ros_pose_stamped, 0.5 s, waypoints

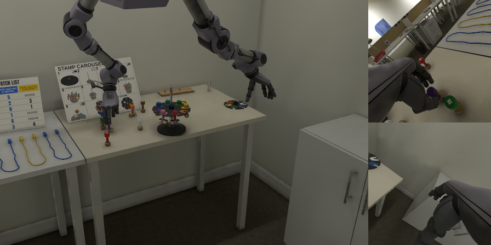R 604 16 991, 0 0 -100, 100 0 0, 96, tips 15 -12 123, 26 105 124, 5 106 125, -16 106 122, -40 102 103. L -6 375 866, 0 0 -100, 37 93 0, 34, tips 15 -22 124, 23 -71 126, 5 -71 125, -11 -40 66, -27 -38 59. Base. Camera -531 -1271 1608, 46 79 -41, 87 -50 1
right_pose: {position: {x: 0.6040, y: 0.0165, z: 0.9909}, orientation: {x: 0.707, y: 0.707, z: 0.000, w: 0.000}}
right_gripper: {position: 0.0960}
right_thumb: {thumb_x: 0.0150, thumb_y: -0.0121, thumb_z: 0.1231}
right_index: {index_x: 0.0259, index_y: 0.1054, index_z: 0.1244}
right_middle: {middle_x: 0.0050, middle_y: 0.1063, middle_z: 0.1253}
right_ring: {ring_x: -0.0161, ring_y: 0.1062, ring_z: 0.1217}
right_little: {little_x: -0.0397, little_y: 0.1020, little_z: 0.1032}
left_pose: {position: {x: -0.0063, y: 0.3753, z: 0.8658}, orientation: {x: -0.187, y: -0.982, z: 0.001, w: 0.002}}
left_gripper: {position: 0.0340}
left_thumb: {thumb_x: 0.0149, thumb_y: -0.0224, thumb_z: 0.1242}
left_index: {index_x: 0.0227, index_y: -0.0714, index_z: 0.1258}
left_middle: {middle_x: 0.0050, middle_y: -0.0714, middle_z: 0.1254}
left_ring: {ring_x: -0.0113, ring_y: -0.0403, ring_z: 0.0658}
left_little: {little_x: -0.0270, little_y: -0.0376, little_z: 0.0593}
base: {forward: 0.0000, left: 0.0000, turn_left: 0.000}

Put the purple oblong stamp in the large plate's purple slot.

right_pose: {position: {x: 0.6040, y: 0.0166, z: 0.9909}, orientation: {x: 0.707, y: 0.707, z: 0.000, w: 0.000}}
left_pose: {position: {x: -0.0061, y: 0.3760, z: 0.8649}, orientation: {x: -0.187, y: -0.982, z: 0.000, w: 0.002}}
left_gripper: {position: 0.0247}
left_thumb: {thumb_x: 0.0149, thumb_y: -0.0264, thumb_z: 0.1242}
left_index: {index_x: 0.0216, index_y: -0.0644, index_z: 0.1248}
left_middle: {middle_x: 0.0050, middle_y: -0.0662, middle_z: 0.1254}
left_ring: {ring_x: -0.0115, ring_y: -0.0402, ring_z: 0.0655}
left_little: {little_x: -0.0273, little_y: -0.0375, little_z: 0.0586}
base: {forward: -0.0001, left: 0.0000, turn_left: 0.000}
